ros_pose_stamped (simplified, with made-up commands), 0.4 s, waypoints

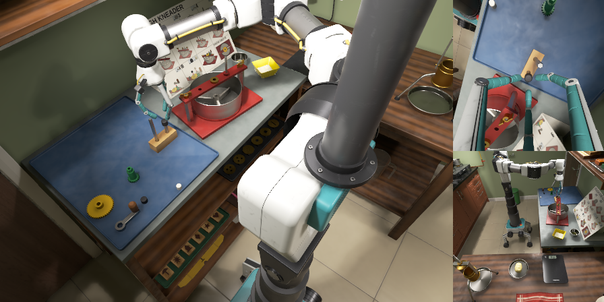R 592 -156 970, 0 0 -100, 100 -5 0, 36, tips 0 -25 200, 21 12 200, -21 12 199. Base. Camera -73 263 1677, 43 -47 -78, -77 -63 -5
pose: {position: {x: 0.5917, y: -0.1557, z: 0.9702}, orientation: {x: -0.726, y: -0.688, z: -0.001, w: 0.001}}
gripper: {position: 0.0360}
thumb: {thumb_x: 0.0000, thumb_y: -0.0245, thumb_z: 0.1996}
index: {index_x: 0.0211, index_y: 0.0122, index_z: 0.1998}
middle: {middle_x: -0.0210, middle_y: 0.0123, middle_z: 0.1994}
base: {forward: 0.0000, left: 0.0000, turn_left: 0.000}

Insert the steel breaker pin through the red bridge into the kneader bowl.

pose: {position: {x: 0.5926, y: -0.1559, z: 0.9341}, orientation: {x: -0.726, y: -0.688, z: -0.001, w: 0.001}}
gripper: {position: 0.0362}
thumb: {thumb_x: 0.0000, thumb_y: -0.0246, thumb_z: 0.1995}
index: {index_x: 0.0214, index_y: 0.0122, index_z: 0.1999}
middle: {middle_x: -0.0210, middle_y: 0.0125, middle_z: 0.1996}
base: {forward: 0.0000, left: 0.0001, turn_left: 0.000}
